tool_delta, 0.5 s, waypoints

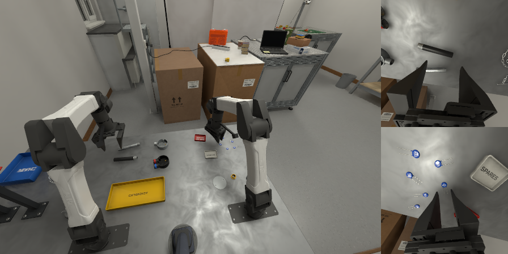R 174 619 541, 0 100 0, -70 0 -71, 28. L -381 538 421, 2 100 -5, -99 1 -17, 75. Camera 650, 0 69 73, 100 0 0

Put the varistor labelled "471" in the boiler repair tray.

R506502506500500501500
